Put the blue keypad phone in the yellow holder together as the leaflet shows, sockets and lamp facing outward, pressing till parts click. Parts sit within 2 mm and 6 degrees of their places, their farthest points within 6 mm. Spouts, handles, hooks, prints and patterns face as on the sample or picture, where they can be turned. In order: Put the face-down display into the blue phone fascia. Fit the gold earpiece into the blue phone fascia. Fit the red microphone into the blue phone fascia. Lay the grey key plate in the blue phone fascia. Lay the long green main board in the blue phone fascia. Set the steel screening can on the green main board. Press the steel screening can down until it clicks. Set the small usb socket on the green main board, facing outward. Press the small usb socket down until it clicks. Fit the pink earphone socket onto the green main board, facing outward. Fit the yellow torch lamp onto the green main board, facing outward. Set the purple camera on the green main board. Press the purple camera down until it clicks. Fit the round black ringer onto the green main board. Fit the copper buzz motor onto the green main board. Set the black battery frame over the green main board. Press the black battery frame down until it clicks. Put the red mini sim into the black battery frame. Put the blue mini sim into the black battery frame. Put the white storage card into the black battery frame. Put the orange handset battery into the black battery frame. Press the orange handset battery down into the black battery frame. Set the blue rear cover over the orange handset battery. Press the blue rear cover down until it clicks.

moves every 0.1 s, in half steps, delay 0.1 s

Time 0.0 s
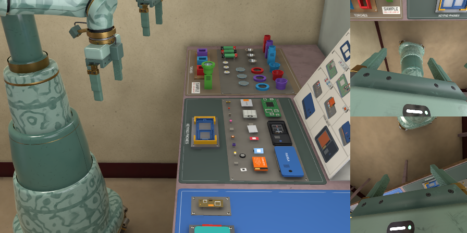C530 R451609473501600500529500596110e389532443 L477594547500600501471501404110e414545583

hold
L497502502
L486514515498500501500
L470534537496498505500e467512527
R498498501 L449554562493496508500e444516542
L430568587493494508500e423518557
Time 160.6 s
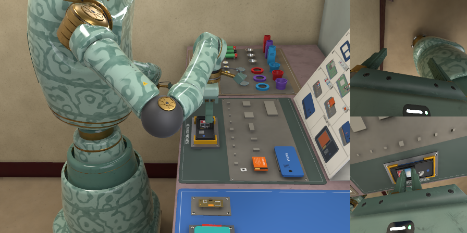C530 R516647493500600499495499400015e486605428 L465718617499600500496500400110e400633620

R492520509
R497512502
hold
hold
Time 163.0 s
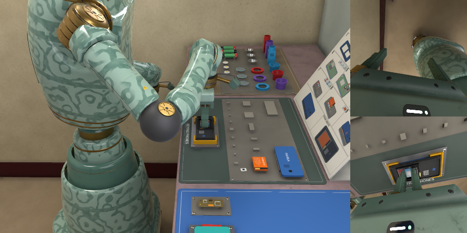C530 R514652494500600499494499400015e485608430 L465718617499600500496500400110e399633620

hold
R498496501
R498492501
R501484494500498500500
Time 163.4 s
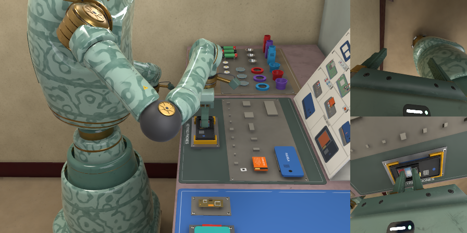C530 R514651495500600499494499400019e485608430 L465718617499600500496500400110e399633620

R503472488
R515468467500496500503e492480479
R530472436500496500500e472482466
R541482410500494500500
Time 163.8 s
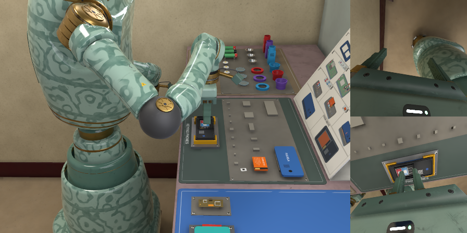C530 R517646490500600499497499400022e485605428 L465718617499600500496500400110e399633620

R544490398500494500500
R546498397500494500500
R546502394500494500500
R544508398500494500500
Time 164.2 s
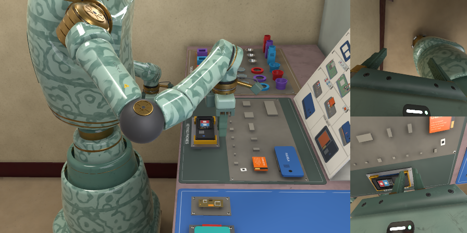C530 R526644469500600500501500400022e476601419 L465718617499600500496500400110e400633620

R544512401499494498500
R539520414499494498500
R530526433499496498500
R520530456499496498500
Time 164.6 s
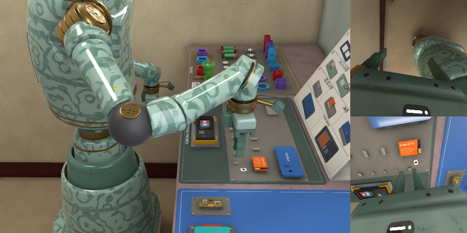C530 R534647449499600500505500400022e471601416 L465718617499600500496500400110e400633620

R509530478
R502522493e498518507
hold
hold
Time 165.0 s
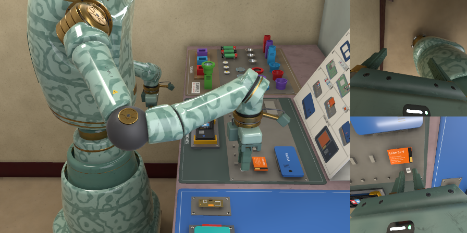C530 R536653445500600499506499400022e469604417 L465718617499600500496500400110e400633620

hold
hold
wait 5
R501502502500500500478
hold
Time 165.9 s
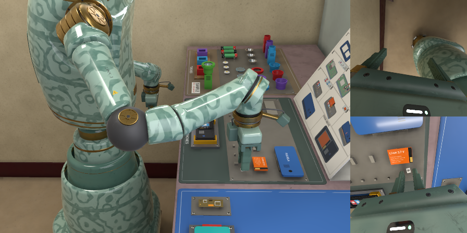C530 R536653445500600499506499400017e469604417 L465718617499600500496500400110e399633620

R500504500500498500500
R500504500
R500508500
R500512500
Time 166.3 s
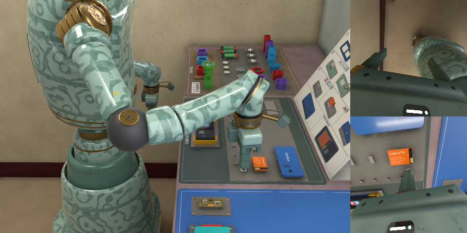C530 R536654445500600499507499400000e470605417 L465718617499600500496500400110e399633620

R500512500
R500506500
hold
hold
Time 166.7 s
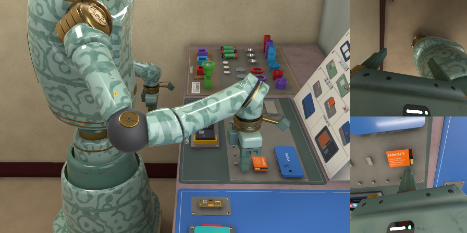C530 R536656445500600499507499400000e469606418 L465718617499600500496500400110e399633620

hold
hold
hold
R498502501
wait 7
R493502500500502500500
R481504501500508500500
R468504501500512500500
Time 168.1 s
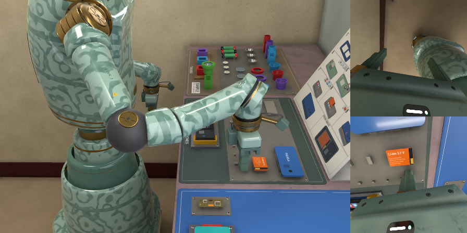C530 R535656445501600499505499400000e468605417 L465718617499600500496500400110e399633620

R461506501501514502500
R464504502501514502500
R471504501500510503500
R483506500498506501500
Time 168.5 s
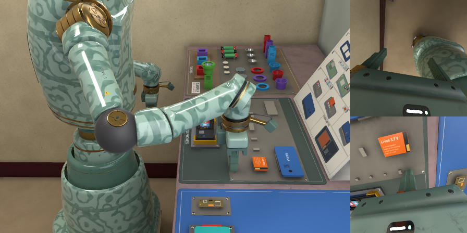C530 R529656446501600499496499400000e464604414 L465718617499600500496500400110e400633620

R490506500
hold
R497504500501500502500
hold
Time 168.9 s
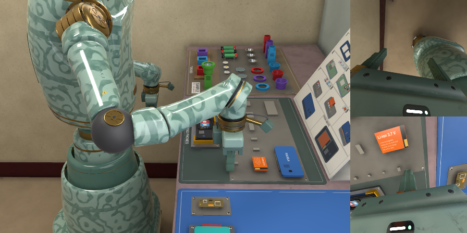C530 R527656446501600499495499400000e462603413 L465718617499600500496500400110e400633620

hold
R499498498
R500490500
R500480500
R497476500500500500522
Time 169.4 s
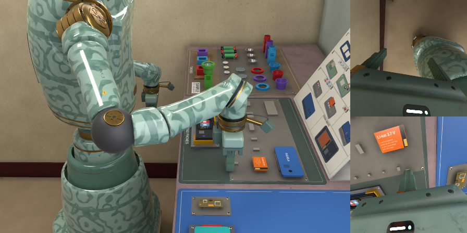C530 R527655446500600499494499400000e463602413 L466718617499600500496500400110e399633620

R487482499
R480490500
R482500503
R491508502
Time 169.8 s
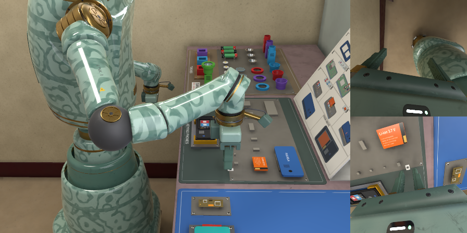C530 R524652446500600499494499400022e461600411 L465718617499600500496500400110e399633620

hold
hold
R500500500
hold
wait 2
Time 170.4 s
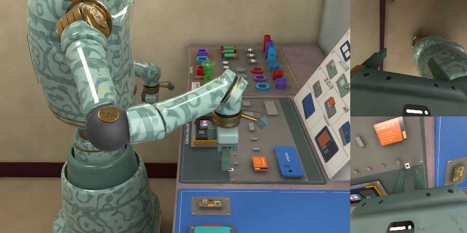C530 R524653446500600499495499400022e460600411 L465718617499600500496500400110e399633620

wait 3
R507500500500500500478
R514502499
R517504500
R517506500
R510508500
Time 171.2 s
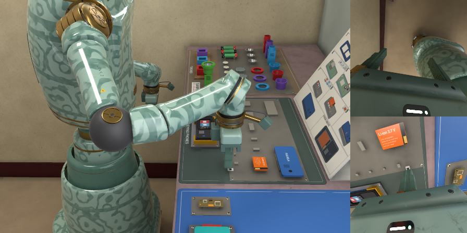C530 R526653446500600499495499400000e462601412 L465718617499600500496500400110e399633620

R504510499
R500510500
R500506500
hold
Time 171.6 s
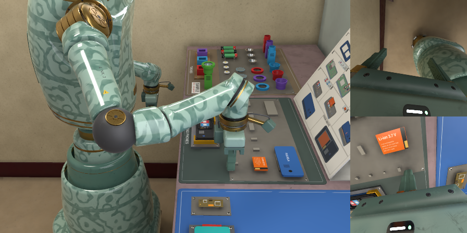C530 R528656446500600499495499400000e463603413 L465718617499600500496500400110e399633620

hold
hold
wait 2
R500502500
hold
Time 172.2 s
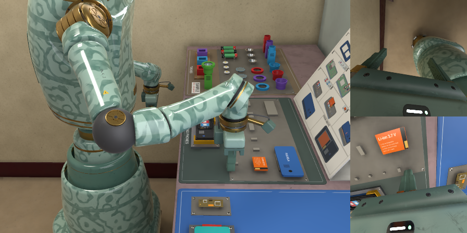C530 R528656446500600499495499400000e463603413 L465718617499600500496500400110e399633620

hold
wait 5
R497504500
R496504501
R494506499
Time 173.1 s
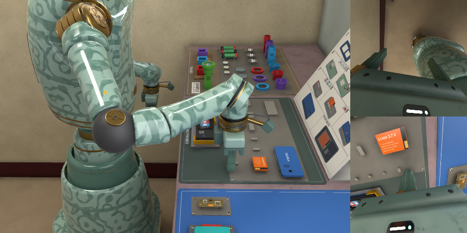C530 R528656446500600499494499400000e463603413 L465718617499600500496500400110e399633620

hold
hold
R497504500
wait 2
R497498500
R498490501
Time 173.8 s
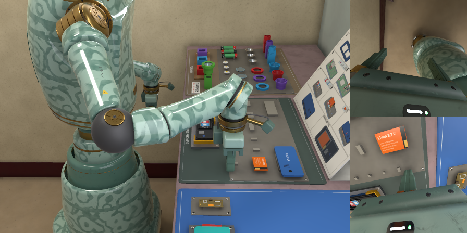C530 R527656445500600499494499400000e463602413 L465718617499600500496500400110e400633620

R500480500
R497476500500500500522
R487480499
R478490501
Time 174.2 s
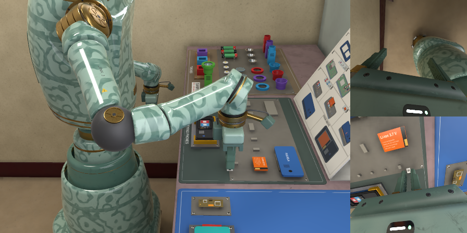C530 R527652446500600499494499400022e463601412 L466718617499600500496500400110e399633620

R481502501
R490508500
R496508501
hold
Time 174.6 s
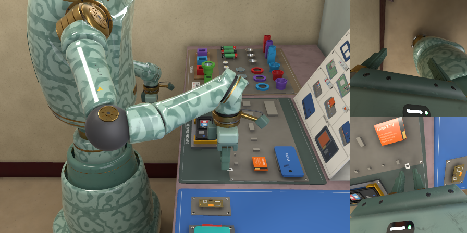C530 R524653446500600499494499400022e460599411 L465718617499600500496500400110e399633620

R500500500
hold
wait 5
R498502501500498500500
R498506501
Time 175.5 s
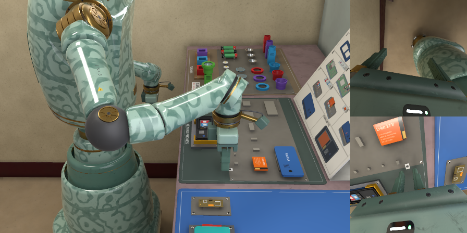C530 R524653446500600499495499400022e460600411 L465718617499600500496500400110e399633620

R500514500500498500500
R500518500
R500514500
R500508500
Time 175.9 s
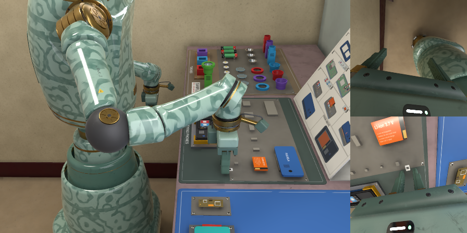C530 R524656446500600499496499400022e460601411 L465718617499600500496500400110e399633620

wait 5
R498500501
hold
hold
R499498498
hold
hold
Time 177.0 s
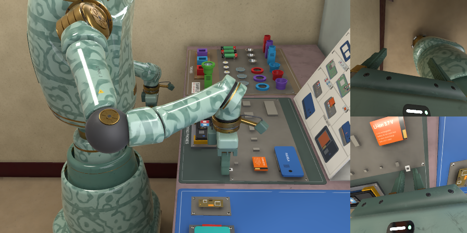C530 R524656446500600499496499400022e460601412 L465718617499600500496500400110e399633620

R500500500500500500487
hold
hold
hold
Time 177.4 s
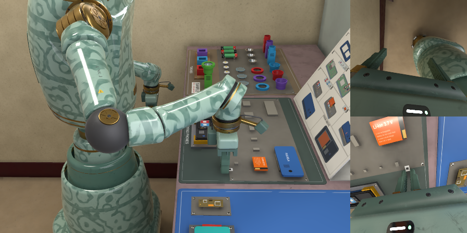C530 R524656446500600499496499400010e460601412 L465718617499600500496500400110e399633620

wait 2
R498494501
R498488501
R498476504
R497466512
R490456537
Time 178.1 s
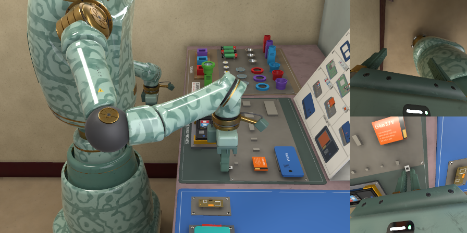C530 R524654446500600499496499400010e460600411 L465718617499600500496500400110e399633620

R482454563
R476462585
R471474596
R469486600
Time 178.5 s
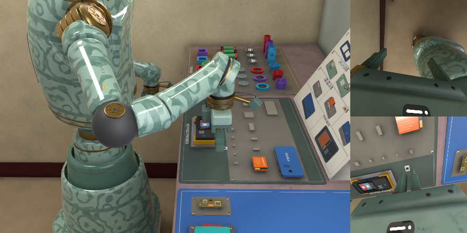C530 R520645460500600499496499400010e467599413 L465718617499600500496500400110e399633620

R469492600498502501500
R472500597
R474506589
R477514574
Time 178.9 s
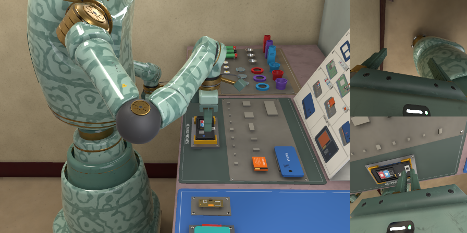C530 R515644478500600498495498400010e476601419 L465718617499600500496500400110e400633620

R483518555e523528535
R491520532
R495520514
R497514502
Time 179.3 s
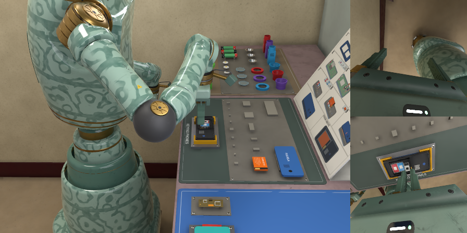C530 R511648490500600498495498400010e482607427 L465718617499600500496500400110e400633620

hold
hold
hold
hold
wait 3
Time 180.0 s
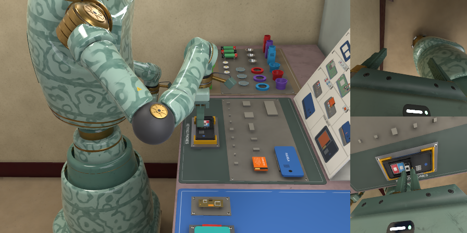C530 R511649491500600499495499400010e481607426 L465718617499600500496500400110e400633620

hold
R500502500
R501506502500502500500
R501506502
R500504500
hold
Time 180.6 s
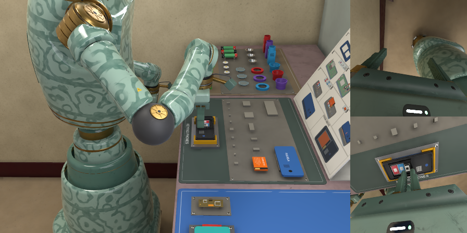C530 R511650491500600499494499400010e481608427 L465718617499600500496500400110e400633620

hold
hold
hold
hold
hold
hold
hold
hold
hold
hold
R498500501
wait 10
R500500500500500500504
hold
